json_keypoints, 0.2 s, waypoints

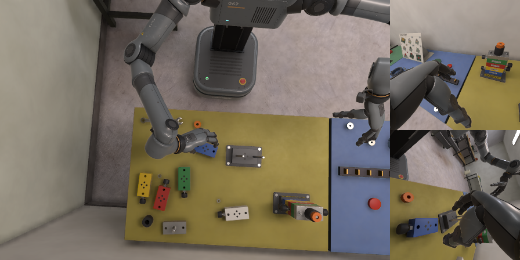R 612 -132 146, 31 34 -89, -62 78 9, 63, tips 17 7 124, 27 86 125, 6 87 125, -16 87 121. L 519 347 274, 26 -29 -92, -68 -73 4, 96, tips 17 13 122, 29 -106 123, 6 -107 125, -18 -107 121. Base. Camera 646 -154 1126, -9 -1 -100, -8 100 0
{"right": {"points": [574.5, -173.2, 252.5, 637.5, -164.1, 142.7, 586.0, -99.5, 149.7], "thumb": [17.0, 7.1, 123.7], "index": [27.1, 86.1, 124.9], "middle": [5.6, 87.0, 124.6], "ring": [-16.1, 86.6, 121.1]}, "left": {"points": [488.3, 382.0, 385.0, 479.5, 304.4, 277.0, 558.4, 389.3, 271.9], "thumb": [16.9, 12.6, 122.0], "index": [29.1, -106.0, 123.5], "middle": [5.6, -106.9, 124.6], "ring": [-18.0, -107.0, 121.0]}, "base": [0.0, 0.0, 0.000]}

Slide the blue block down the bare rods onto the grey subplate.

{"right": {"points": [574.8, -177.6, 230.8, 642.9, -155.8, 125.9, 582.6, -99.4, 131.1], "thumb": [17.1, 6.5, 123.7], "index": [27.2, 86.0, 124.9], "middle": [5.6, 87.6, 124.6], "ring": [-16.5, 86.4, 121.1]}, "left": {"points": [488.1, 381.8, 385.1, 479.3, 304.2, 277.2, 558.2, 389.0, 272.0]}}
